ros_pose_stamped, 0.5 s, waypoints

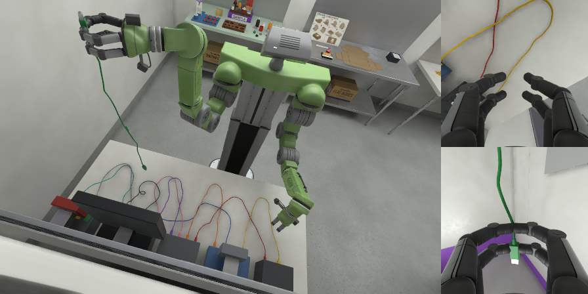R 489 -512 847, 42 -91 2, 91 42 0, 0, tips 19 -7 129, 18 4 130, -18 12 129, -18 -13 129. L 529 244 134, 3 4 -100, -77 64 0, 28, tips 19 22 146, 18 -22 146, -18 -22 146, -18 22 146. Base. Camera 893 -119 1124, -59 -2 -81, -23 96 14
right_pose: {position: {x: 0.4894, y: -0.5116, z: 0.8475}, orientation: {x: 0.377, y: 0.590, z: -0.383, w: 0.603}}
right_gripper: {position: 0.0000}
right_thumb: {thumb_x: 0.0189, thumb_y: -0.0070, thumb_z: 0.1288}
right_index: {index_x: 0.0184, index_y: 0.0037, index_z: 0.1303}
right_middle: {middle_x: -0.0184, middle_y: 0.0116, middle_z: 0.1285}
right_ring: {ring_x: -0.0184, ring_y: -0.0126, ring_z: 0.1292}
left_pose: {position: {x: 0.5292, y: 0.2444, z: 0.1341}, orientation: {x: -0.424, y: 0.905, z: 0.011, w: 0.022}}
left_gripper: {position: 0.0284}
left_thumb: {thumb_x: 0.0185, thumb_y: 0.0225, thumb_z: 0.1462}
left_index: {index_x: 0.0184, index_y: -0.0220, index_z: 0.1462}
left_middle: {middle_x: -0.0184, middle_y: -0.0219, middle_z: 0.1463}
left_ring: {ring_x: -0.0184, ring_y: 0.0222, ring_z: 0.1464}
base: {forward: 0.0000, left: 0.0000, turn_left: 0.000}

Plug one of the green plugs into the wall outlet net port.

right_pose: {position: {x: 0.4895, y: -0.5115, z: 0.8475}, orientation: {x: 0.378, y: 0.593, z: -0.381, w: 0.600}}
right_thumb: {thumb_x: 0.0180, thumb_y: 0.0146, thumb_z: 0.1114}
right_index: {index_x: 0.0184, index_y: -0.0283, index_z: 0.0966}
right_middle: {middle_x: -0.0184, middle_y: -0.0200, middle_z: 0.1018}
right_ring: {ring_x: -0.0184, ring_y: 0.0200, ring_z: 0.1016}
left_pose: {position: {x: 0.5291, y: 0.2442, z: 0.1342}, orientation: {x: -0.424, y: 0.905, z: 0.011, w: 0.022}}
left_gripper: {position: 0.0285}
left_thumb: {thumb_x: 0.0185, thumb_y: 0.0226, thumb_z: 0.1462}
left_index: {index_x: 0.0184, index_y: -0.0220, index_z: 0.1464}
left_middle: {middle_x: -0.0184, middle_y: -0.0222, middle_z: 0.1464}
left_ring: {ring_x: -0.0184, ring_y: 0.0221, ring_z: 0.1465}
base: {forward: 0.0000, left: 0.0006, turn_left: 0.000}
